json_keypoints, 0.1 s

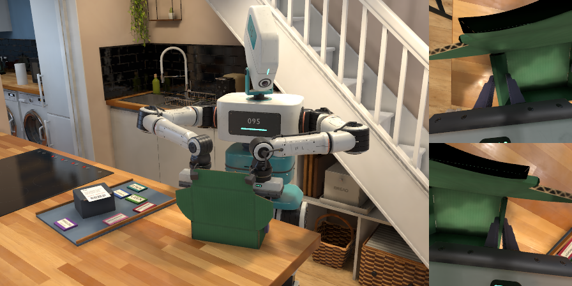R 492 -93 965, 1 -4 -100, 2 -100 4, 9. L 487 109 969, 0 0 -100, 2 -100 0, 30. Base. Camera 1602 374 1608, -90 -33 -30, -34 94 -2
{"right": {"points": [491.1, -87.9, 1085.2, 492.0, -78.3, 964.7, 492.5, -107.6, 966.0]}, "left": {"points": [486.6, 108.9, 1088.5, 487.4, 84.0, 968.5, 486.6, 134.2, 968.6]}, "base": [0.0, 0.0, 0.000]}

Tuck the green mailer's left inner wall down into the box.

{"right": {"points": [492.6, -83.9, 1068.7, 492.6, -84.3, 948.3, 492.9, -104.3, 950.0]}, "left": {"points": [488.8, 103.8, 1080.2, 489.0, 104.3, 959.8, 488.6, 124.4, 961.5]}, "base": [-0.1, 0.1, 0.000]}
